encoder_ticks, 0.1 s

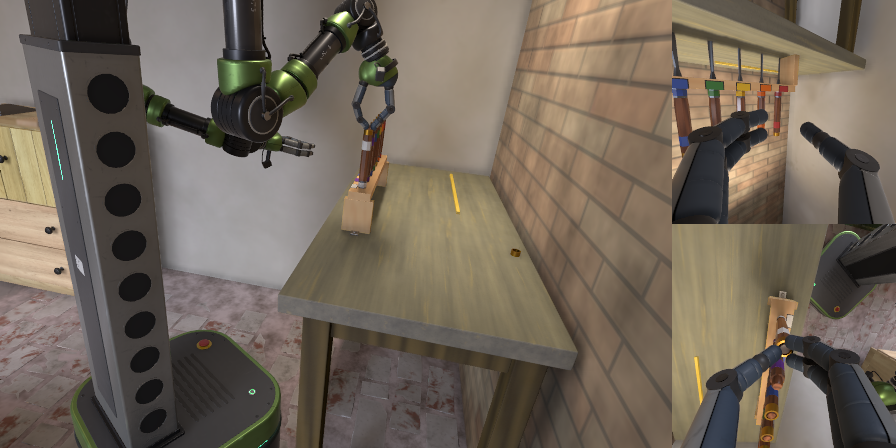R joints -2 -5 135 -26 -101 -147, 409 -251 1028, -5 3 -100, -73 68 6, 3, tips 0 -11 145, 12 10 145, -12 9 145. L joints -43 -19 92 -92 -59 7, 479 44 901, 91 -38 -18, 40 92 4, 35, tips 0 27 146, 12 -26 146, -12 -25 147. Torso joints 699. Base. Camera -362 -863 1181, 68 61 -39, 69 -72 8
2025,1989,3584,1751,895,377,3,0,-11,145,12,10,145,-12,9,145,1562,1835,3094,1000,1371,2125,35,0,27,146,12,-26,146,-12,-25,147,699,0,0,2048

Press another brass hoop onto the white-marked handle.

2025,1977,3567,1754,916,387,0,0,-6,143,12,8,145,-12,8,145,1563,1836,3097,1003,1372,2120,35,0,27,146,12,-25,147,-12,-25,146,697,0,0,2048
